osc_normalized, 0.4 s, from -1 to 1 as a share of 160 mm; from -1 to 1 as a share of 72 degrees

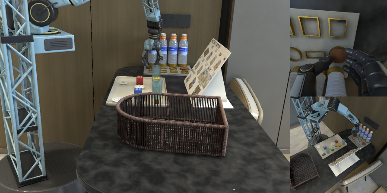R 763 71 46, 3 13 -99, -84 54 5, 34, tips 0 -28 175, 30 25 178, 0 30 178, -30 24 177. Base. Camera -353 -1631 523, 50 80 -33, 85 -53 2

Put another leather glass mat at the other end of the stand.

[-0.014, 0.009, -0.001, -0.011, -0.012, 0.000, 0.45, 0.000, -0.014, 0.003, 0.000, 0.010, -0.001, 0.000, 0.006, 0.000, 0.000, 0.012, 0.001, 0.000, 0.000, 0.000]
